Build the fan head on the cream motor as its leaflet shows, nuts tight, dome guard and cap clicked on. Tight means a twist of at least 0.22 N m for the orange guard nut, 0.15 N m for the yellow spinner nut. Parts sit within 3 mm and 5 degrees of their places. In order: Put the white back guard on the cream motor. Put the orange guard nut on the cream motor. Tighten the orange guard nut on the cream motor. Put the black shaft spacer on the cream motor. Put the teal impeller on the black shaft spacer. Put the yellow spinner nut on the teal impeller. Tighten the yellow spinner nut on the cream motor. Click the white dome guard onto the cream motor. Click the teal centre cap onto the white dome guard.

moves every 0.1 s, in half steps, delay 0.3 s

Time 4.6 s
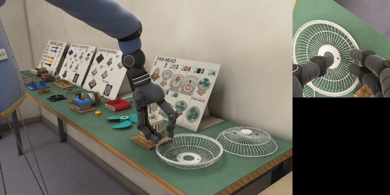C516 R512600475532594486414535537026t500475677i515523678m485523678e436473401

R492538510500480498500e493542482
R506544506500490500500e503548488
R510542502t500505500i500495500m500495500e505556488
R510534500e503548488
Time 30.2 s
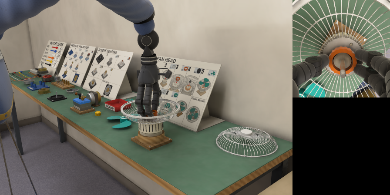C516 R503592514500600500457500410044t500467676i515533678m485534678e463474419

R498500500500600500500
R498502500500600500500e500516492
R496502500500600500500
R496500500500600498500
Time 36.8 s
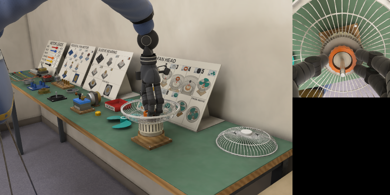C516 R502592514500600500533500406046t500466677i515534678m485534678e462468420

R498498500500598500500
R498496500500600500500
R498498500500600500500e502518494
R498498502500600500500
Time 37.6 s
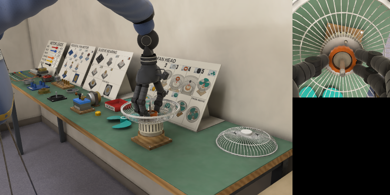C516 R503592514500600500423500436045t500466676i515533678m485533678e463473418

R496496502500598502500e502506500
R496498502500600502500
R496498502500602500500e502514496
R496498502500600500500
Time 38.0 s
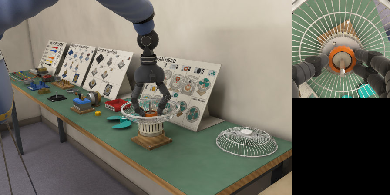C516 R503592514500600500400500491045t500466676i515533678m485533678e463474418

R496498502500598500500e502516494
R496498502500600500500
R496498502500600500500e500512492
R496498502500600500500
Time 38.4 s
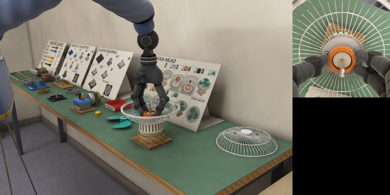C516 R503592513500600500425500566045t500466677i515533678m485533678e463476417

R496498502500600500500
R496498502502600500500e500516494
R496498502502600500500
R496498502500600500500e500512494
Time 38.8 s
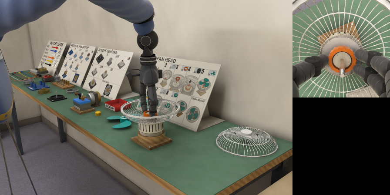C516 R503592513500600500489500599045t500466676i515533678m485533678e464478417

R498498502500600500500
R498498502500600500500e502512498
R498498502500592500500t500511497i500493498m500492498
R498498502500568500500t500503500i500498500m500498500e498492500
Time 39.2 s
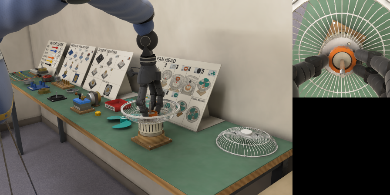C516 R502592513500600500558500581045t500466676i515533678m485533678e464480416

R498498502500540500500t500499500i500501500m500501500e496478504
R498496502500516500500t500498500i500502500m500502500
Rt500497500i500503500m500503500
Rt500496500i500504500m500504500
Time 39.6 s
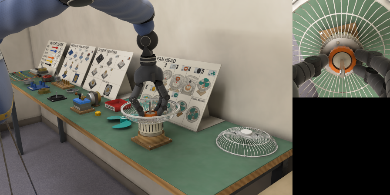C516 R502592514500600500595500530046t500465677i515533678m485533678e464481416

hold
hold
R496496502500462498500e498498498
R496496500500422500500
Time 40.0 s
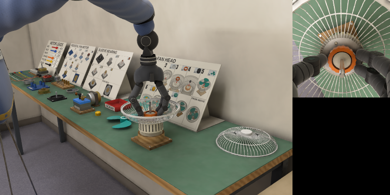C516 R502592514500600500597500523052t500462677i515536678m485537678e464478417

R498496500500404500500e498492502
R498498500500404500500
R498496500500402500500e498492502
R498496500500402500500
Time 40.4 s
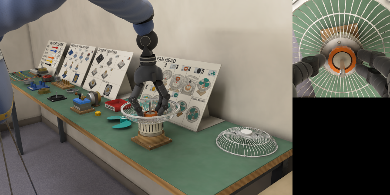C516 R502592514500600500587500549056t500460677i515538678m485539678e463477417

R500496502500402500500e500492504
R498498502500404500500
R498496502500404498500e498490502
R498496502500404498500
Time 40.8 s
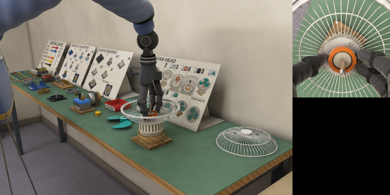C516 R502592513500600500542500591056t500460677i515538678m485539678e463475417

R500496502500404500500e498490502
R500498502500404500500
R498496502500406500500e498490504
R498496502500404500500
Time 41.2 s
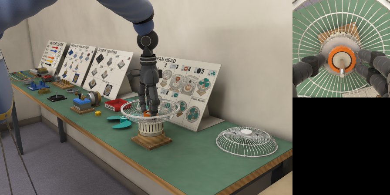C516 R503592513500600500465500594056t500460677i515538678m485539678e463473418

R498496502500402498500e498488504
R498496502500400498500
R498496502500400500500
R498496502500398500500e498490504
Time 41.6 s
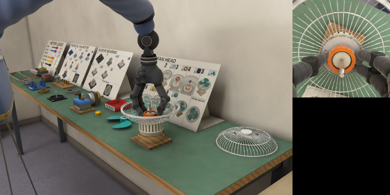C516 R503592514499600500413499549056t500460677i515538678m485539678e462470419

R498496502500400498500
R496496504500400498500e498486506
R496496504500400500500
R496496502500398500500e498486508
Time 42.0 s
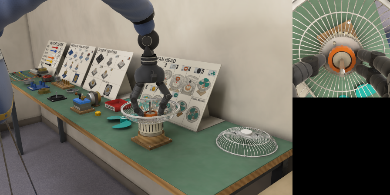C516 R503592514499600500403500477056t500460677i515538678m485539678e462467421

R496498500500398500500
R496496502500400498500
R496496502500400498500e498488506
R496496502500408500500t500505500i500495500m500495500
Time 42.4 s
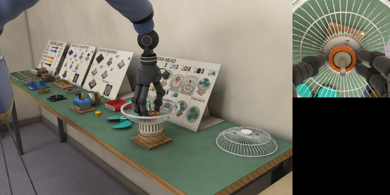C516 R503592514500600500444500417056t500460677i515538678m485539678e461464422

R498496502500432500500e502510496
R498496500500460500500t500505500i500495500m500495500e507530488
Rt500505500i500501500m500499500
R496498502500496500500t500503499i500498499m500498499
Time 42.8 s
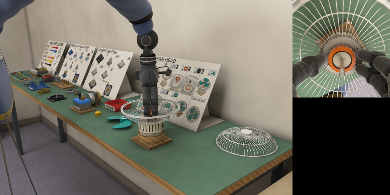C516 R502592514500600500512500401055t500461677i515538678m485538678e461460424

Rt500509498i500494499m500494499
R498498502500502500500t500514496i500489498m500489498
R498496500500512500500t500515496i500488498m500488498e505528488
R498496500500530500500t500515496m500487498e507544480
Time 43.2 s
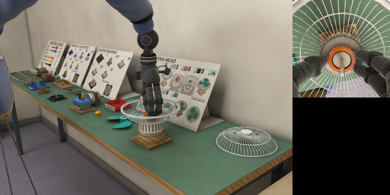C516 R503592514500600500529500404048t500464677i515535678m485534678e461463422

R498498500500560500500i500488497m500487497
R498500500500584500500m500488497
R498500502498596500500e506518496
R498500502498598500500
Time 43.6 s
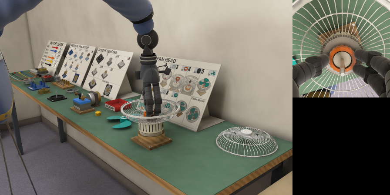C516 R503592514500600501520501402043t500467676i515533678m485533678e462468420

R498500502498600500500e504514496
R498500500500600500500
R498500500500600500500e502514494
R498500500500600500500
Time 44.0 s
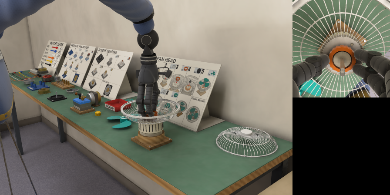C516 R503592514500600500456500410043t500467676i515532678m485533678e463472419

R498500500500600502500e502510498
R498500500500596502500e500500500
R496500502498596500500
R496500502498596500500e504510498
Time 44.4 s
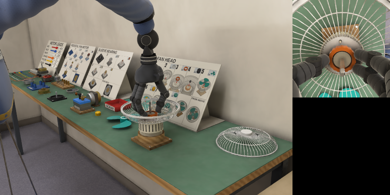C516 R503592514500600501411501454043t500467676i515532678m485533678e463474418

R496500500500598502500t500512497i500492498m500491498
R496500500500600502500t500508498i500495499m500494498e500512492
R496500500500600500500t500504499i500498500m500497499
R496500502500598500500
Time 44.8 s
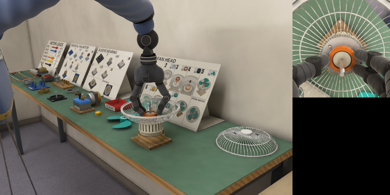C516 R503592514500600500405500531043t500467676i515532678m485532678e463474418

R496500502500598500500e502516494
R496500502500600500500
R496500502500600500500e500510494
R496500502500600500500
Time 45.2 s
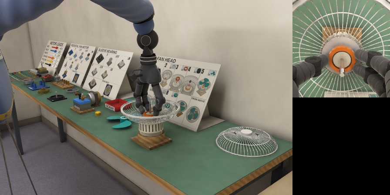C516 R503592513500600500449500586044t500466676i515533678m485533678e463477417

R496500502500598500500
R498500502500600500500e502518494
R498500502502600500500e500512496
R496500502502600500500
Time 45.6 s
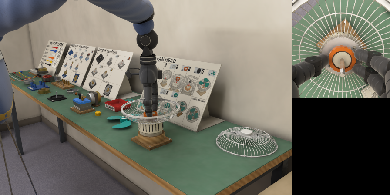C516 R502592513500600500519500598044t500466676i515533678m485533678e464479416

R496500502500598500500e500510494
R498500502500578500500t500502500i500499500m500498500e500498502
R498500502500550500500t500499500i500500499m500501500e498482506
R498500502500524500500t500498500i500502500m500502500
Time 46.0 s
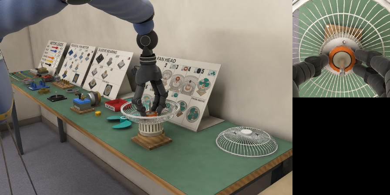C516 R502592514500600500580500561044t500466676i515533678m485533678e464481416

R498500502500508500500t500497500i500503500m500503500
R498500500500502500500t500496500i500504500m500504500
Rt500496500
Ri500503500
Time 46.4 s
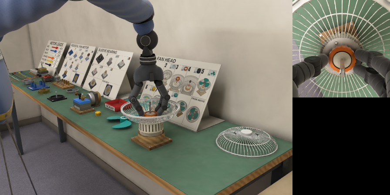C516 R502592514500600500597500525046t500465676i515534678m485534678e464478417

R496496502500472500500e498494500
R498496502500432500500
R498496502500408498500m500501500e498492502
R498498500500402500500
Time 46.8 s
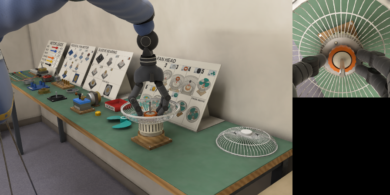C516 R502593514500600500597500523055t500460676i515538678m485538678e464479416

R498496498500404500500e498492502
R500496500500404500500
R500496502500402498500e498492502
R498498502500402500500
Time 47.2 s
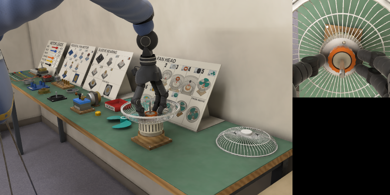C516 R502592514500600500568500573056t500460676i515539678m485539678e463476417

R498496502500402500500e498492502
R498496502500404500500
R498496500500402498500e498490504
R498496502500402498500
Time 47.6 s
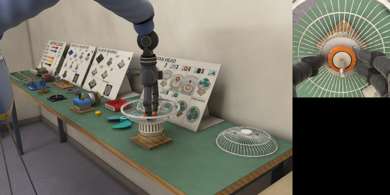C516 R503592513500600500504500600056t500460676i515539678m485539678e463474418

R498496502500404498500e498490502
R498498502500404500500
R498496502500404500500e500490506
R498496502500404500500
